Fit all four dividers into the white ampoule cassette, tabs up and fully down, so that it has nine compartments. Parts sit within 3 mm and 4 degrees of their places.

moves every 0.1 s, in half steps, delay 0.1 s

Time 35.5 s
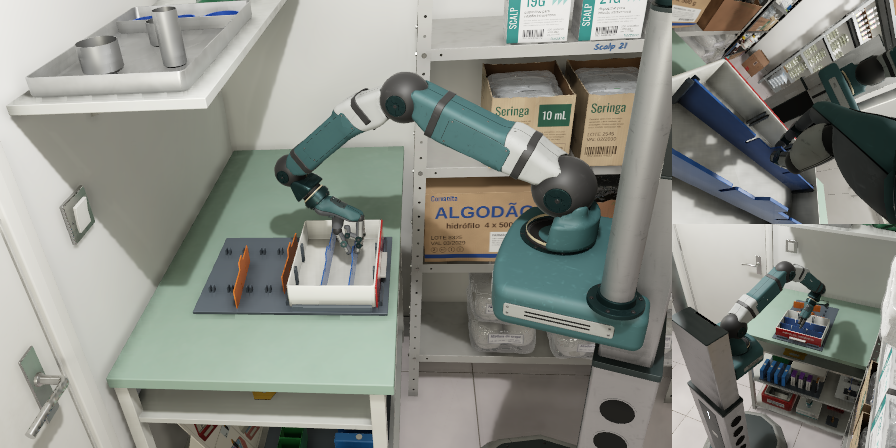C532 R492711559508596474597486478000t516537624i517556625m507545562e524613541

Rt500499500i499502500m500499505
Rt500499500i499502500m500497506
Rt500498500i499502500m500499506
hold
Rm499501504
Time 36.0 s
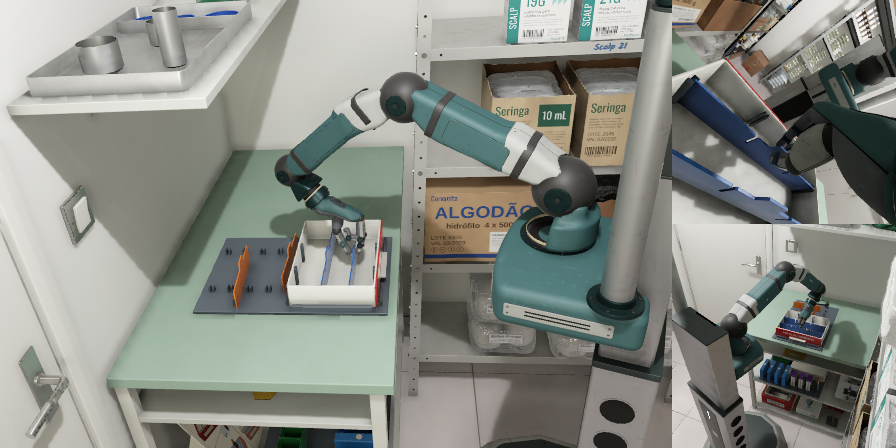C532 R492711559508596474597486478001t515535624i516559625m507543570e524613541

hold
R500496500m500500502
R500480500m500500502
R498462501499498503500
R494452502494492508500
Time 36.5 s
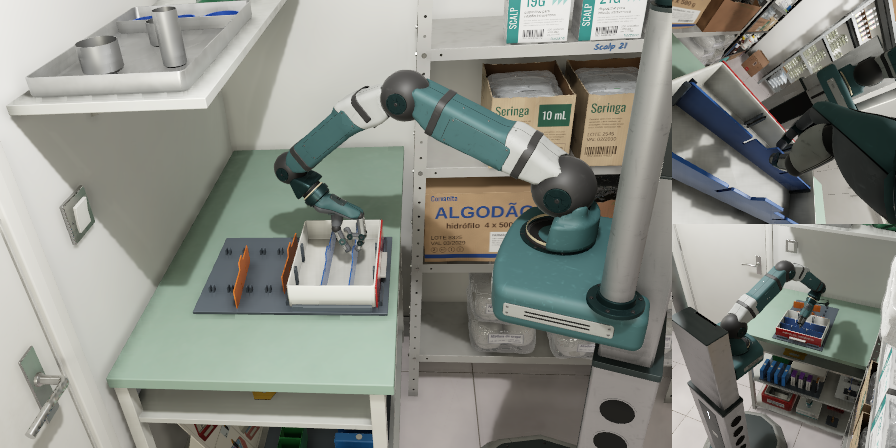C532 R492708559508596474597486478002t515534624i516559625m506543573e524612541

R490452503491484518500
R483464507483470533500
R476480512477454545500
R473490513476446550500
R470494512480442550500
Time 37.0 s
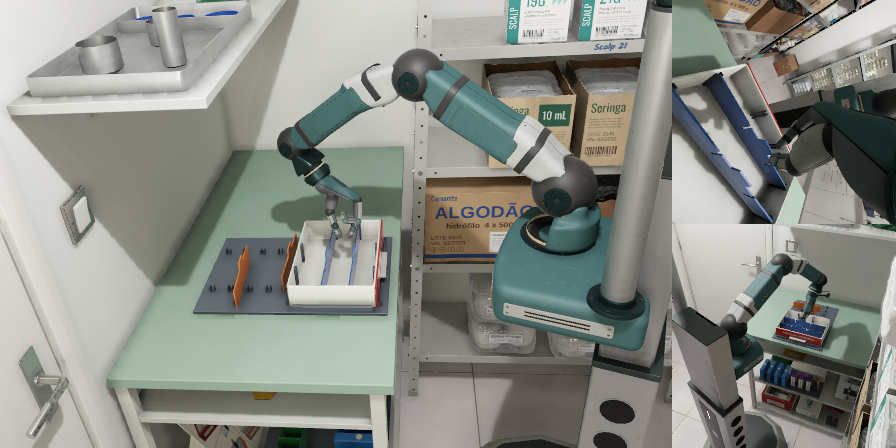C532 R487699560491591460599512505002t515534624i516559625m506543574e530602539

R468496510484438549500
R468498510488434548500
R465500509491432545500
R465500509494430542500
R464498507500430540500
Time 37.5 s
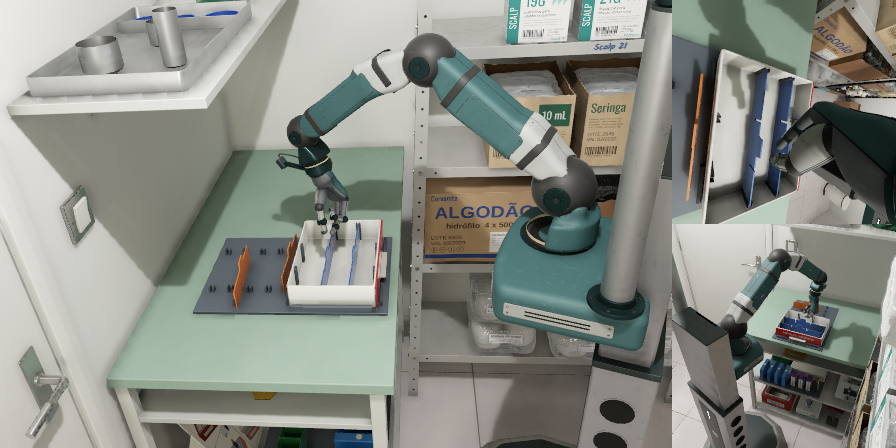C532 R478698562485579440566553553002t515534624i516559625m506543574e535594538

R464498507504428539500
R464500507507424536500
R462500506511424534500
R461502504515424533500
R463502501520422529500
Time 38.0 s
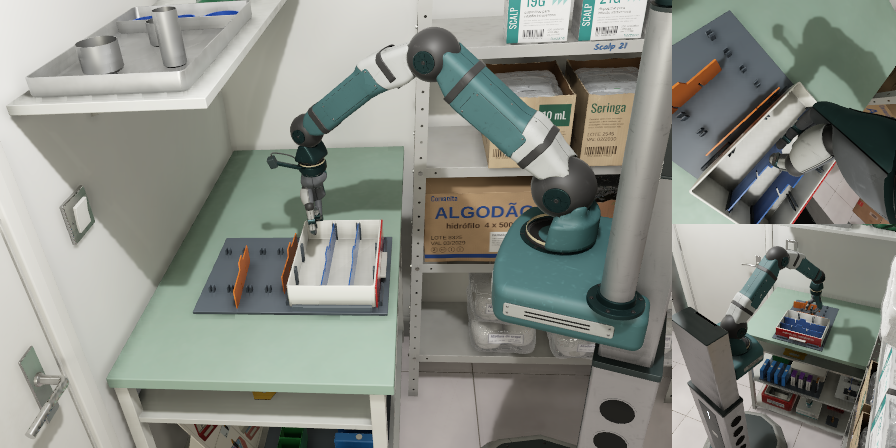C532 R468698564504581441492559580002t515534624i516559625m506543574e537591536

R464502499523420526500
R464502499527422525500
R464502499531422524500
R465502496535424523500
R465508495538424519500
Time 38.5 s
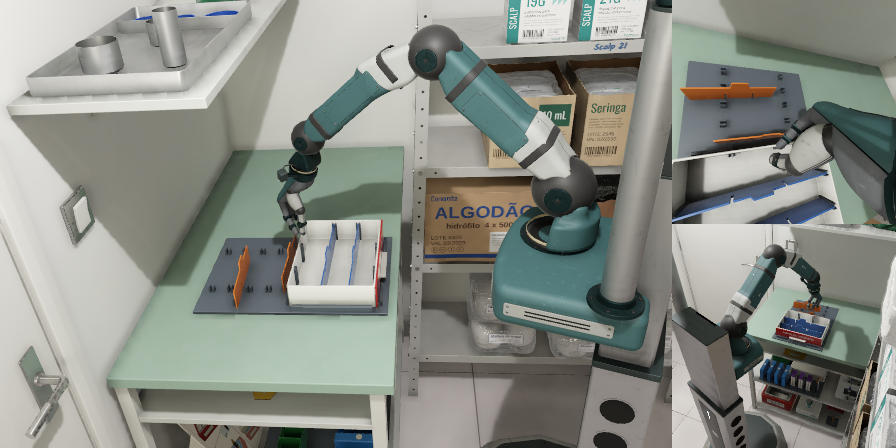C532 R460699565517593468432535565002t515534624i516559625m506543574e537590533

R467510494541428516500
R473514494536440514500
R481516493529456512500
R491510497517476507500
hold
